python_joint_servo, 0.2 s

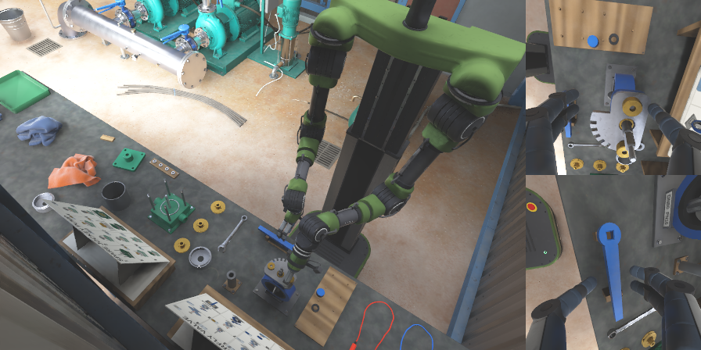R joints -22 -12 99 6 -103 20, 387 -108 888, 39 2 -92, 92 3 40, 45, tips 0 -32 146, 12 31 146, -12 31 146. L joints -24 11 95 -18 -71 -153, 564 41 1025, 0 0 -100, 100 4 0, 96, tips 0 57 145, 12 -55 147, -12 -56 146. Torso joints 805. Base. Camera 1039 210 2207, -51 -35 -79, -61 79 3
right.servo_j([-0.377, -0.202, 1.736, 0.100, -1.806, 0.350])
right.gripper.move(0.045)
right.move_thumb(0.000, -0.032, 0.146)
right.move_index(0.012, 0.031, 0.146)
right.move_middle(-0.012, 0.031, 0.146)
left.servo_j([-0.419, 0.199, 1.662, -0.310, -1.232, -2.671])
left.gripper.move(0.096)
left.move_thumb(0.000, 0.057, 0.145)
left.move_index(0.012, -0.055, 0.147)
left.move_middle(-0.012, -0.056, 0.146)
torso.move(0.805)
base.move(0.000, 0.000, 0.000)

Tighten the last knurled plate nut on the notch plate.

right.gripper.move(0.046)
right.move_index(0.012, 0.032, 0.146)
right.move_middle(-0.012, 0.031, 0.147)
left.servo_j([-0.419, 0.199, 1.661, -0.310, -1.231, -2.671])
left.move_index(0.012, -0.056, 0.147)
